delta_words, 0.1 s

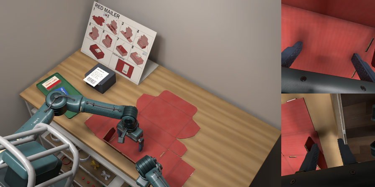R 64 1315 632, 14 97 18, -60 23 -77, 42. L -29 1346 843, 0 100 0, -78 0 62, 110. Base. Camera 2141, 1 76 64, 100 -1 0

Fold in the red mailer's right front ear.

R left 6 up 4 away 35 tipaway 7 tipright 5 open 16 L right 1 down 11 away 1 tipaway 0 open 1
